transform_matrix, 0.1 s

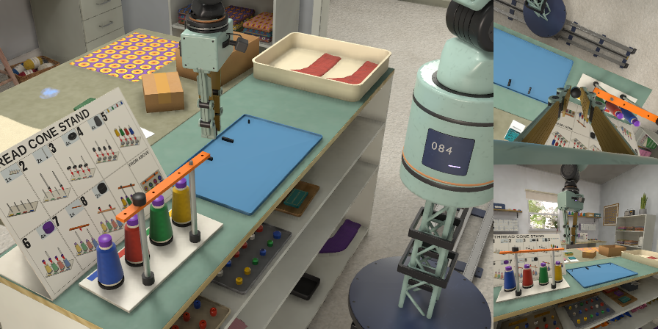R 599 -464 272, -2 0 -100, 97 26 -2, 27. Base. Camera 1592 202 931, -73 -42 -54, -50 87 1
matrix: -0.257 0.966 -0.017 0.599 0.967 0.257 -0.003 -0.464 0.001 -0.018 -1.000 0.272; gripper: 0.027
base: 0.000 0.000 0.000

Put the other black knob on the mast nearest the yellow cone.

matrix: -0.389 0.921 0.003 0.654 0.921 0.389 -0.003 -0.456 -0.004 0.001 -1.000 0.286; gripper: 0.017
